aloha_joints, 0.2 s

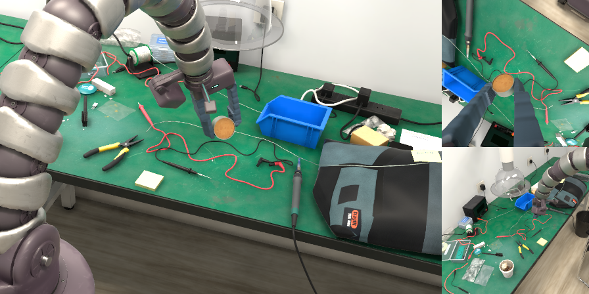R joints 9 14 3 22 -17 10 -41, 654 -163 101, 30 -14 -94, -60 74 -30, 50. Torso joints 123. Camera -547 -429 979, 78 16 -60, 26 -96 8
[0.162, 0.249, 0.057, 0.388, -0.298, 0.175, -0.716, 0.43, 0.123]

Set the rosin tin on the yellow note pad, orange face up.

[0.130, 0.252, -0.004, 0.381, -0.303, 0.222, -0.686, 0.35, 0.123]
